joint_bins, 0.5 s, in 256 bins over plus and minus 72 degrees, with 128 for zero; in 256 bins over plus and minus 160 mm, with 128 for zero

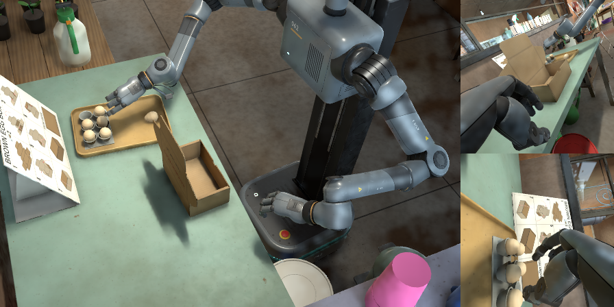R joints 33 67 -63 97 -20 -37 58, 671 -304 880, 58 -46 -68, 78 55 30, 28, tips 17 16 124, 26 77 125, 6 44 75, -13 40 67. L joints -23 49 20 123 102 -68 -44, 408 315 891, 6 -38 -92, -62 71 -33, 31, tips 17 -23 124, 26 -71 125, 6 -70 124, -15 -71 121. Torso joints 644. Base. Camera 962 914 2080, -35 -54 -76, -87 49 4

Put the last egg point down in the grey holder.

114 155 127 155 109 146 132 75 128 128 128 128 128 128 128 128 128 128 128 128 128 128 128 128 128 128 128 82 128 128 128 128 128 128 128 128 128 128 128 128 128 128 128 128
